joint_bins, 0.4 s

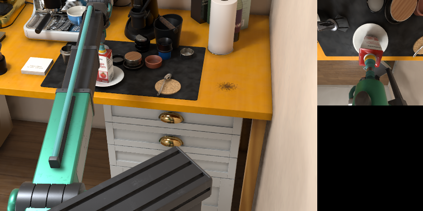R joints 37 98 175 175 1 -98 -6, 706 -496 143, 1 1 -100, -52 -85 -1, 0. Torso joints 576. Camera -648 190 1043, 65 -45 -61, -58 -82 -1

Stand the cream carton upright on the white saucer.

128 128 128 128 128 128 128 255 128
